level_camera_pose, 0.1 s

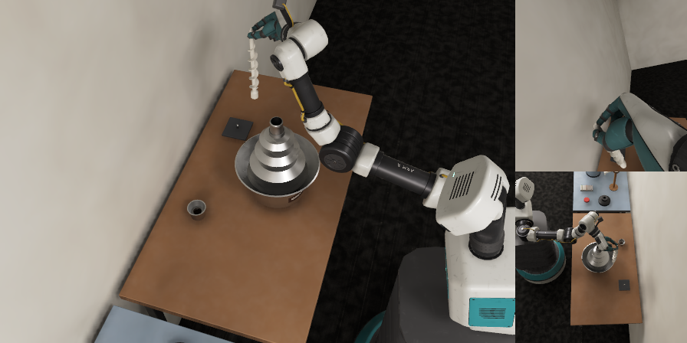R -48 868 1126, -81 53 26, 31 0 95, 1, tips 15 36 124, 16 58 125, 7 45 65, -10 41 58, -21 41 53. Base. Camera 1397, -3 79 61, 100 4 0
R488717532419553526531500595001t500500500i500500500m500500500r500500500l500500500 B500500500

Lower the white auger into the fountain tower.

R493710522423553535542500591000t501506498i501494498l501500500
